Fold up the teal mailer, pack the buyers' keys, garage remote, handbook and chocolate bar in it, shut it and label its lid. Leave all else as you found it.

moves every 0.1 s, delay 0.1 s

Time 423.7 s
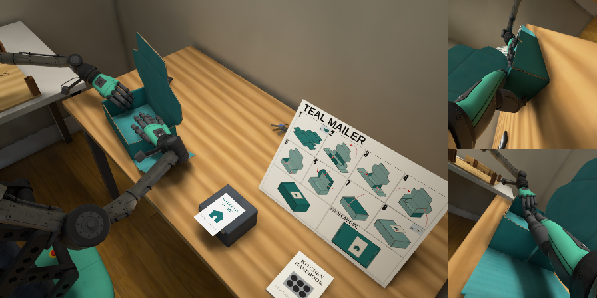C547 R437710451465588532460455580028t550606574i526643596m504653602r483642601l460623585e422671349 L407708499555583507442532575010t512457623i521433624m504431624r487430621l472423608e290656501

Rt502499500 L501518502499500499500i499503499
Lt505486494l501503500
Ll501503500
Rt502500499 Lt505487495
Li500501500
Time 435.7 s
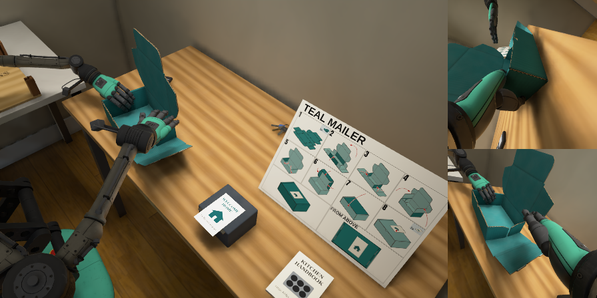C547 R448675418486597522529483594029t556604574i526643596m504653602r483642601l460623585e424645305 L408709499556583504443535574003t510454622i521437623m505433624r488429621l472420609e290658499

L500501500
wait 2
Rt503498501i500498502m500500501r500502498
Rt519481512i499491511m500494507 Lt507468481
Rt521452530i497479519m500482515r501495505l502497504
Rt500424545i495470523m500467520r503479516l506491510
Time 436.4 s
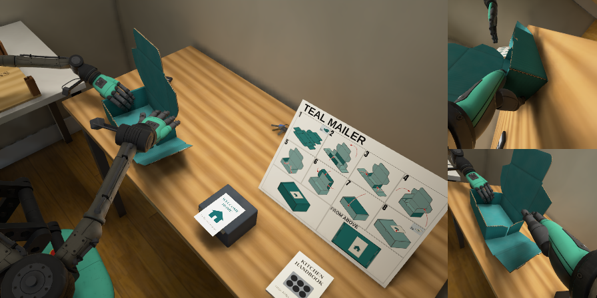C547 R448675418486597522529483594031t561601576i526641599m504652603r483643600l460623585e424645305 L408709499556583504443535574003t510454622i521437623m505433624r488429621l472420609e290658499

Rt457409540i496471518m500465516r504472519l510484515
Rt445427522i498483508m500474509r504471514l510484513
Rt457455505m500484503r502482507l506490508
Rt481480497l502497502
Rt491492498l501499501
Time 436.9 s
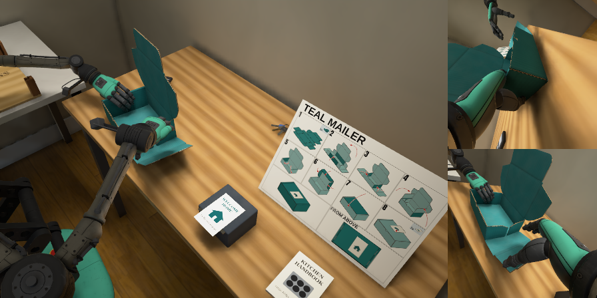C547 R448675418486597522529483594096t523492625i521602625m504608625r487608621l471606601e424645305 L408709499556583504443535574003t510454622i521437623m505433624r488429621l472420609e290658499

R502500497500502501500t493507500i500497500m500493500r500494500l501496503
R505502493500506503500t495512501i500492500m500489500r500489500l501493504
R511504485500513505500t497514501i500492499m500488500r500488500l501491504
R517507477500520508500m499488500r500488500l501492504
R519512474501522509500t500505500i500493499m499488500r500488500l500492503 Lt506469481
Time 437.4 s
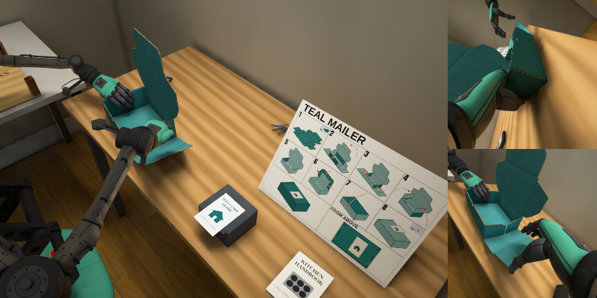C547 R451676414484596524541485590079t515500624i521592626m504595625r488596622l472596607e421642300 L408709499556583504443535574003t510454622i521437623m505433624r488429621l472420609e290658499

R517519477502520509500i500489500m500488500r500488500l500491502
R510526486503514508500t500501498i500487500m500488500r500488500l500491501
R504531496504508506500t500507499i500495500m500495500r500495500l500494500
R497529505505502504500t500511500i500495500m500495500r500495500l500495500
R492520512505500503500t500502500i500499500m500499500l500496500
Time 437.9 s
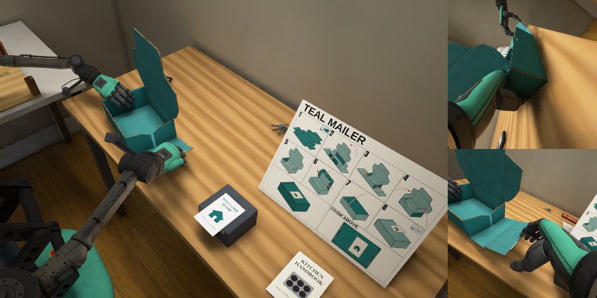C547 R456687407478592533564488576057t515508624i521580625m504580625r488580622l472583609e418640296 L408709499556583504443535574003t509454622i521438623m505433624r488429621l472420609e290658499

R488507517506497502500t500510500i500492500m501496500
R486497520506494500500t501523496i500485498m501494499
R488491521507489498500t503536492i499480496m501492498 Lt508467481i500512496m500505498r500505499
R490488520508483495500t500498500i500503500m500505501
R492490518510477492500t499485503i500510501m500512504
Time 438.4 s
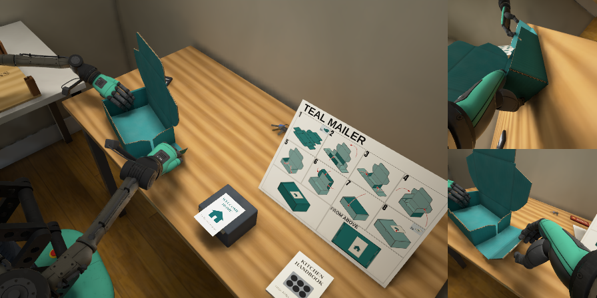C547 R452688414475588540559481578022t516531622i521569624m504567622r488578622l472580609e419644298 L407709499555583506442533574004t508456622i520440623m505435623r488430621l472418609e290658500

R494493516511473489500i499512501m501516505
R496497515512471488500i499507500m501512503 Ll498504501
R499499515512471487500i498502500m502510502e505528526
R498501516512471487500i498498500
R496500519512471487500i497493500
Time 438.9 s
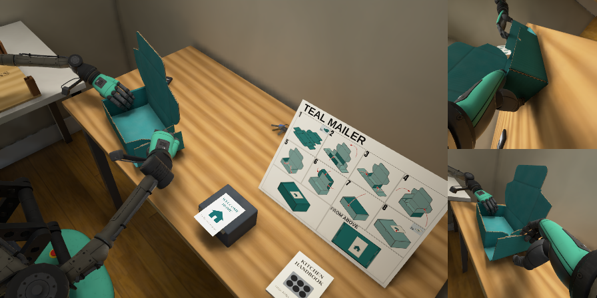C547 R450685422472585545516458590049t515517625i522586626m503576625r488578622l472580609e420655307 L407709500555583506442533574004t508456622i521440623m504435623r488430622l471418609e289658500

R493498523512472487500i497490500
R491498527512473487500i498487500 Ll499502500
R489498529510478489500i500490499
R487499528507485492500m500503500
R486500526503491495500i501500500m500499500 L501501498499500498500l499504500
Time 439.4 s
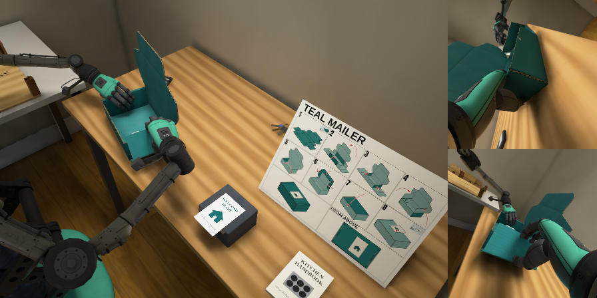C547 R447684433469582548466443575049t515516625i520576625m505584627r488578622l472580609e424665327 L407709500555583505442534575003t508455622i521440623m504434624r488429622l471418609e290658500

R486503523i501503501m499497500e502501517
R487507520m499496500
R490513517m499495499 Lt509467481l499505501
R492519514496500498500m500495499
R494521512492501495500t500496500m500496499
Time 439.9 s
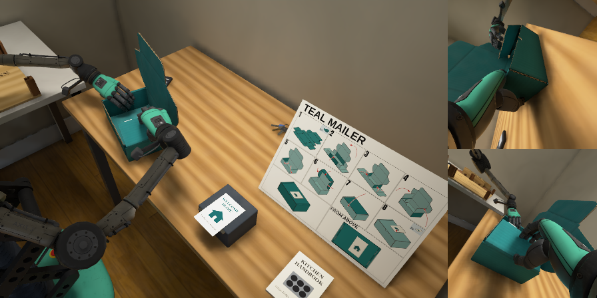C547 R441686444469582548458443571044t515520624i521577626m504581626r488578622l472580609e425667336 L407709499555583506442533575003t508455622i521440623m504434624r488429622l472418608e290658500

R496516509486500491500m500496499
R495515507481500487500t500499500m500495499
R496513507478500485500t501500500i500500499
R496513506478500485500t500501500m500497500
R497511505481500487500t500501500
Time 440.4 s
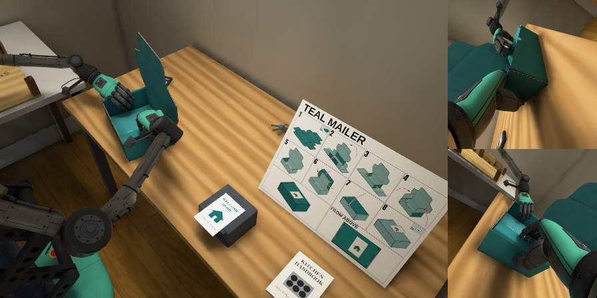C547 R439696448486597521450475583046t515515624i521577625m504576625r488578622l472580609e429661344 L407709499555583506442533575003t508455622i521440623m504434624r488429622l471418609e290658500

R498509503486500491500
R499506501492500495500m500499500
R500503500
Rm499500500
Rt500502500m500501500
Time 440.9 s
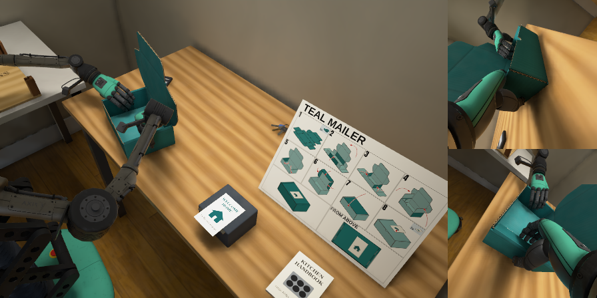C547 R438700448497600504448495586046t515515624i521577625m504576625r488578622l472580609e430658349 L407709499555583505443533575003t508455622i521440623m504434624r488429622l471418609e290658500

hold
hold
Ri500500501m500500501
R500501500500501499500t500510499i500497500m500498500r500497500l500496500
R499503498502502497500t502527494i500487498m500493499r500495500l500494500
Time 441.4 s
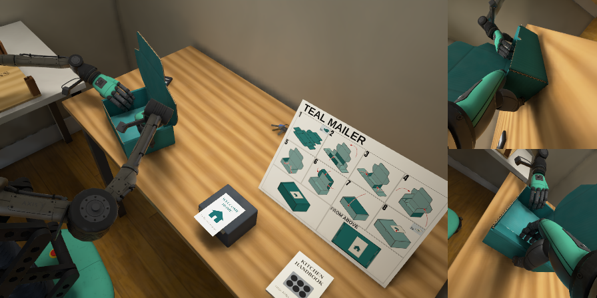C547 R438699448497600504448495586047t515516624i521577625m504577625r488578622l472580609e430658349 L407709499555583505443534575003t508455622i521440623m504434624r488429622l471418609e290658500

R497505495503504496500t504541486i499479495m500489497e501500483 Lt509467481l498504501
R495506493504505495500t505541484i499479494m500488496
R492506495505506494500t506539483i499481494m500489497r500498500l500498500
R491506497506506494500t506534485i500482494m500492498r500493500l500494500 Ll499504500
R493506497505505494500i500481494m501492499r500492500l500493500 Ll498504500
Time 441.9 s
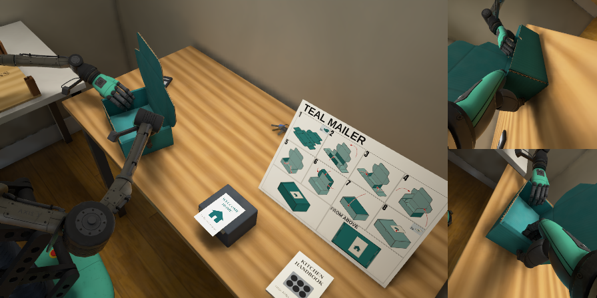C547 R438702445508599511457494590017t513533621i520565623m504565623r488571622l472572609e430658338 L407709500555583505443534575003t508456622i521440623m505434624r488429622l471417609e290658500

R495506498505504494500 Lt510466481
R497507499504503495500m500492498 Ll498506501
R497508499504502496500m500492497
R498509499504502496500t508528487
R498510499504502496500
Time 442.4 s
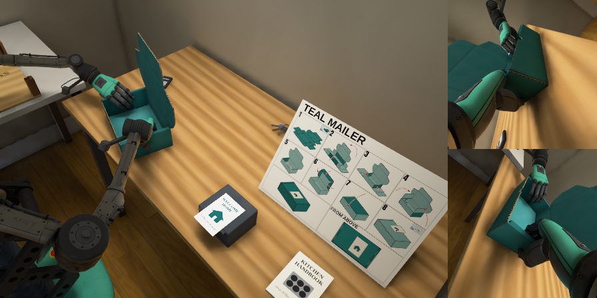C547 R438703443518597517461491592010t512538620i521562623m504563623r488565622l472567609e429659332 L407709500555583505443533575003t508456622i521440623m505434624r488429622l471417609e290658500

R498510499503501496500t509525488m500492496r500498499
Rt509524489
Rr501492497
hold
hold
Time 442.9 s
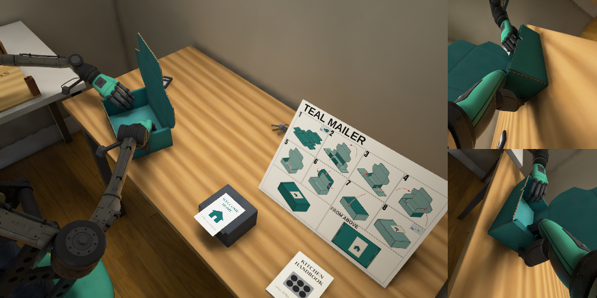C547 R438704443522595520462489592007t513539620i521560623m504562623r488563621l472567609e428660330 L407709500555583505443533575003t508456622i521440623m505434624r488429622l471417609e290658500

Rr500495498
Rt510523490
hold
Ri499487495
hold
Lt511466480
Rm501493496
Rt510523489
hold
R499508500502501500500
R499508499506501499500
R499508499510500498500
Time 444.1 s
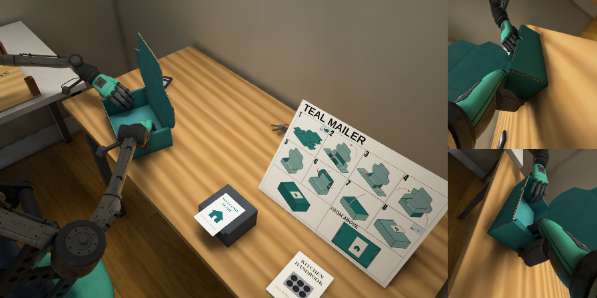C547 R438704443523595521462489592007t514539620i521559622m505561622r488563621l472567609e428660330 L407709500555583505443533575003t508456622i521440623m505434624r488429622l471417609e290658500

R500508498512500497500t510527488i499484494m500488496r500495498l500497500
R501508498514500497500r500494498l500495500
R501508499514500497500m500488495l501497500
R502508499514501497500t511526488l501496499
R502508499513501497500
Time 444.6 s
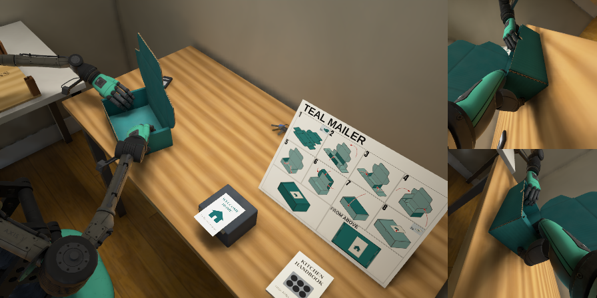C547 R438704443528586542460471587005t514539621i519558622m505561623r487564621l472568610e424662320 L407709500555583505443533575003t508456622i521440623m505434624r488429622l471417609e290658500

R503507499509501498500i501486495r501493497
R503506499505501499500
R503506500r501492497l501494499
hold
hold
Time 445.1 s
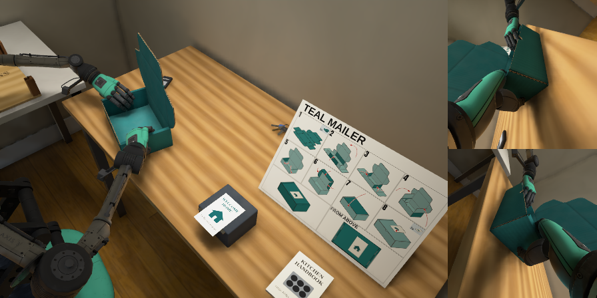C547 R438705443530582549459464584005t515539621i522558623m505561623r488564621l473570609e423662318 L407709500555583505443533575003t508456622i521440623m505434624r488429622l471417609e290658500

hold
Lr500507498
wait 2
R502508500t509519492i498490496m500489494l499495499
R502511500501502500500t509515496i499493498m500491495r500493497 Ll498506501
R502513500t508512497i499494498l500496500
R502516500500502500500t507510498i500496499m499492496r500494498
R501517500499502501500t502515494m499499501r501499500l501498500
R501518500t502514494i500498499 Lt512466480
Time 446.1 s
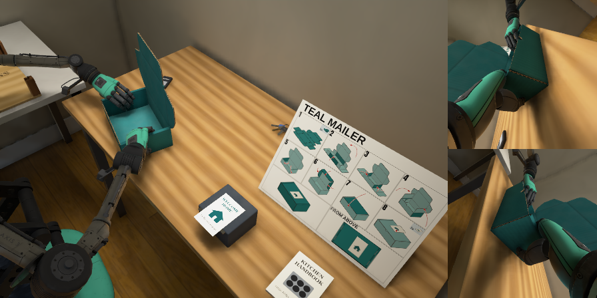C547 R438706443532581549459465584006t515537622i521557623m504560622r487563621l472570609e422663319 L407709500555583505443533575003t508456622i521440623m505434624r487429622l471417609e290658500

R501517499499502501500t502513495m500500501
R501519500t503511496i500499499l500499500 Lm500504499
Ri500499500 Ll498505501
Rt504510497
R502517500499500500500l500498500
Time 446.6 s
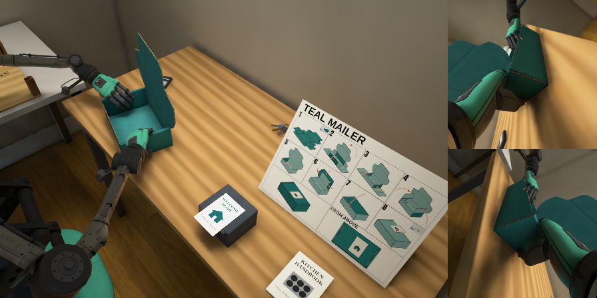C547 R438707443532582547462466586006t512538621i521558623m504561624r488565621l472572609e422665319 L407709500555583505443533575004t508456623i521440623m505434624r487429622l471417609e290658500

Rt504509498
hold
hold
R502514500501500500500t506520492i499493498m501496499r500497499
R502512500501499500500t508531483i499487494m501493497r500495499l500497500
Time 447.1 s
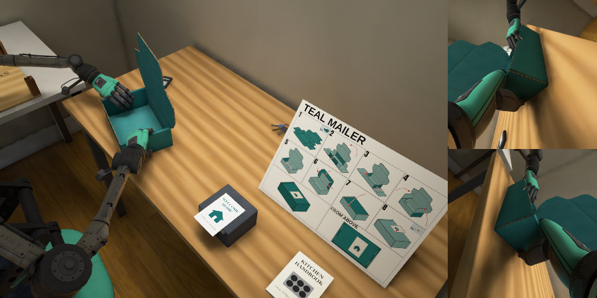C547 R438707443532583546462467586007t512538622i521557623m504561624r488565621l472572609e422665319 L407709500555583505443533575004t508456623i521440623m505434624r487429622l471417609e290658500

R502510500501499500500t508532483i499487494
R502507499502499500500t508534482i500486494m500491497
R502504499503499500500r500495498
R502502500504498501500 Lt511466480m500505498
R501500500
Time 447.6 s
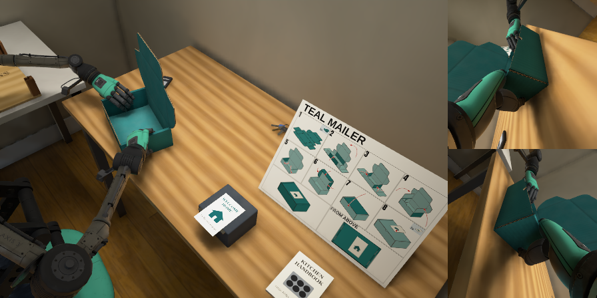C547 R439707443532582547461466586004t512538622i521555623m504559624r488564621l472572609e422664319 L407709499555583505443533575004t508456623i521440623m505434624r487429622l471417609e290658500

R500499500
R498499500504499501500
hold
hold
R498501501503499500500t508531483i498488494m501493496r500496499
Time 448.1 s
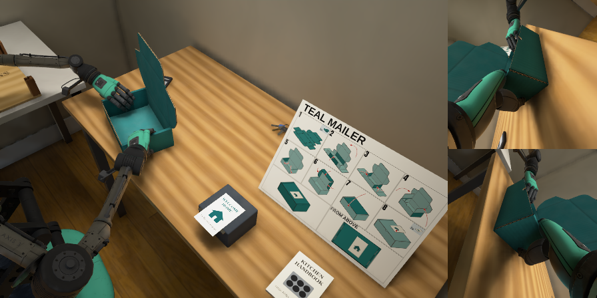C547 R439707443531582548461465585004t512538622i522555623m504559624r487564621l472572609e422663319 L407709499555583506443533575004t508456622i521440623m505434624r487429622l471417609e290658500

R498504501502499500500t507526488i498491496m501494497
R498507501t506522491i499493498m500496498r500497499
R498511501501500501500t506519492i500495498l500498500
R498513501500501500500t506517493i500496498m500497498
R498515501t505515495m500497499
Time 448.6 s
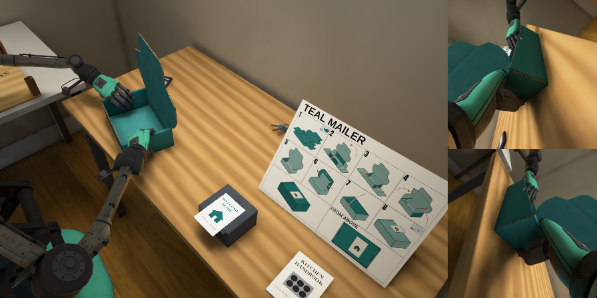C547 R439707443532582547461466586005t512538622i520556623m504560624r487564621l472572609e422664319 L407709499555583506443533575004t508456622i521440623m505434624r487429622l471417609e290658500

R498516501500500500500t505514495i500497499m500497499r500497499
Rm500498499
Rt505513496r501498499
Ri500498499l501498500
hold
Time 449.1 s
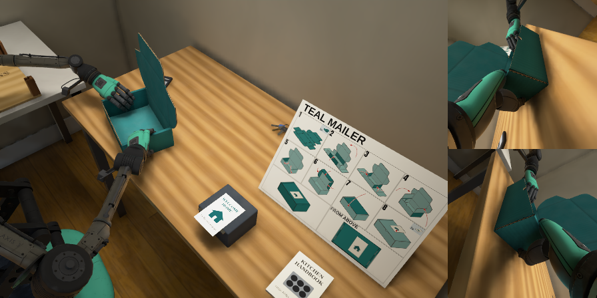C547 R439708443531583547462466586006t511537622i520556623m504560624r488564621l472572609e422664319 L407709499555583506443533575004t508456622i521440623m505434624r487429622l471417609e290658500

R498514501t507522491i500493497m500495498r500497499
R498511501t508532484i500487495m500492497r500496499
R498508501
R498505501t509533483i499487494m501492496
R498502502
R498499502r500495499
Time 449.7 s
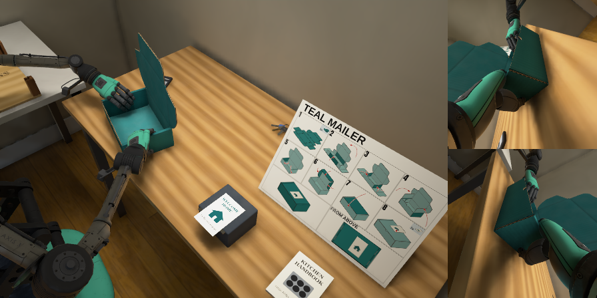C547 R439707443531583546462467586004t511539622i521555623m504559624r488564621l472572609e422664319 L407709499555583506443533575004t508456622i521440623m505434624r487429622l471417609e290658500

R498498502i500486494
hold
hold
hold
R502500501501498500500 L502501498498498498500
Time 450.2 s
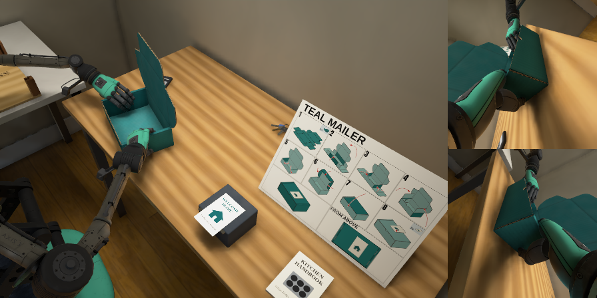C547 R439707443532583545462468587004t511538622i522555623m505559624r487564622l473572609e422664319 L407709499556583505443533575004t508456622i521440623m505434624r487429622l471417609e290658500

R507500500501496500500 L503501495498496498500
R514499499501495500500 L504501490498493498500i499512495l499505501
R517500498501493500500r501494498l500498500 L504501487499492499500e495495501
R519499498502492500500 L504501486499491499500e496493502
R519499498502492500500 L505501485499491498500i500512495
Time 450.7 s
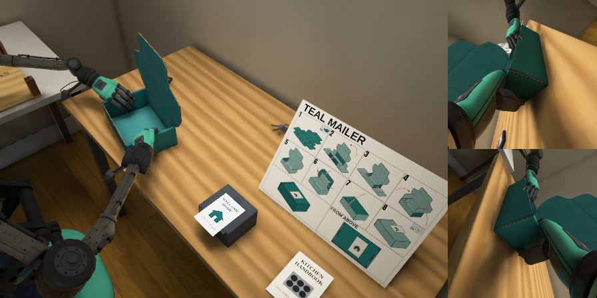C547 R444707442529584547456468584004t512539622i522555623m505560624r488564622l473572609e424661320 L408709497555583509438533571003t508456622i521440623m505434624r487429622l471417609e288656500

R519500498501492501500 L505501485498491498500t511466481
R519500499501492501500 L505501485498491498500
R516501499502493500500 L504501487499492498500
R511501499502495500500 L503501489499494498500
R506501499 L502501493
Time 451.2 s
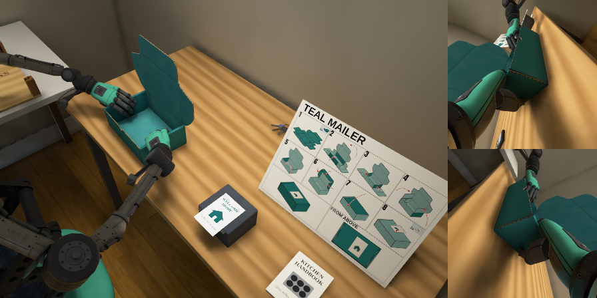C547 R453707442522583551444468577004t512539622i522555623m505560624r488564622l473572609e425663325 L410709491553583517429533562003t508456622i521440623m505434624r487429622l471417609e289652502

hold
Li499511495l499505501
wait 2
Rt503517493i498493497m500496498r500497499l500499500 Lt506482492i500506498m500502499r500503499l500503500
R500499500t500499500i500499500m500499500r500499500l500500501 Lt501500500i501500500m500501500r500501500l500501500
Ri500501500m500501500r500501500l500501500 L501500498t500501500i500499500m500499500r500499500l500499500
Rt500499500i501502500m500502500r500502500l500502500 Lt500501500i500498500m500498500r500498500
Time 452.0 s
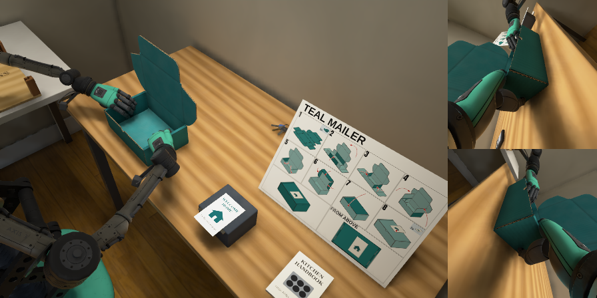C547 R454707442521583552443468575006t512537622i522556624m505560624r488564622l473573610e425664326 L411708489553583518427534560006t508458623i522440623m505434624r487429622l472416609e289651502

Rt500499500i500502500m500503500r500503500l500502499 Lt501501500i500498500m500497500r500497500l499498500
Rt500499500i500503500m500503500r500503500l500503500 Lt501501499i500497500m500497500r500497500l499497500
Rt501489501i500511501m500509501r500508500l500508500 Lt504514500i500488501m500491500r500492500l500492499
Rt503485501i500516501m499509501l500507500 Lt506523500i499482502m500490501r500492500l501494499
Rt503488501i499513501r500504500l500504500 Lt506520501m500493501r500495500l502498500
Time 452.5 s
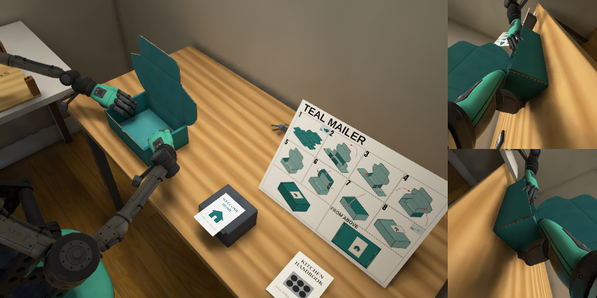C547 R454707442521583552443467575020t512530623i523564624m505567625r488571622l473579609e424664326 L411708489554582517428535559021t510466623i522431624m504427624r487422622l471408608e289652502

Ri499505501l500499500 Lt504510501i499494501m500498501r500501500l501500500
Rm500501500l500497500 L499501500500500500500t502502501i500502500m500502500r500504500
Rr499500500l500496500 Lt503502501i500505500m500504500r500505500
Rl500496500 L499502500i500505500m500504500r500504500
Lt504502501i500504500r500504500
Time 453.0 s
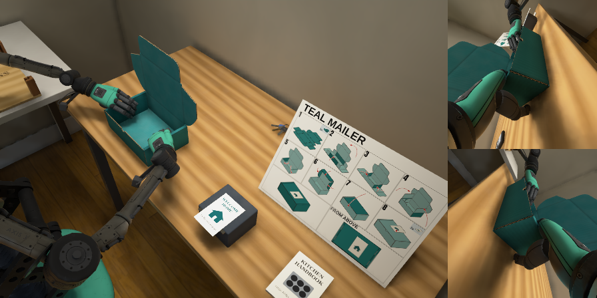C547 R454707441521583552443467575036t515521624i522573626m504572625r488573622l473578609e424664326 L411708489554582517428535560039t513478624i521424625m504425625r487423622l472408608e289652502

Lr500503500
Lt505502501
R500499500
L499501500
R500496500499500500500e504494499 L499499500499500501500t505503501
R500493499497499501500 L499495500499502503500t505503501
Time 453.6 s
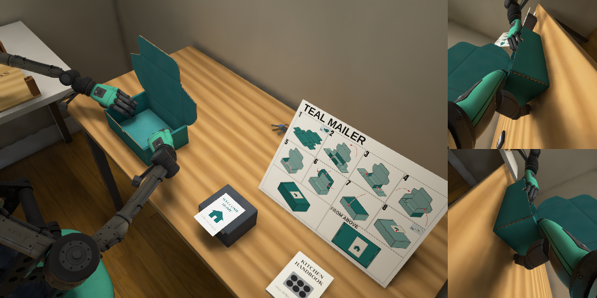C547 R454706441521583552443467575036t515521624i522572626m504572625r487573622l473576609e424664326 L411708489554582517428535560036t514478624i521427625m504427625r487427622l473408608e289652502

R500486498494498502500 L498488501498504506500
R499479496490496504500 L497478502497508510500
R500472496488495507500 L498471503494511513500t498499499l500501500
R502469499488494512500 L502468503490512513500t497498499l500502501e519493505
R504469504490492518500 L506468505483512511500l499500500e527497504
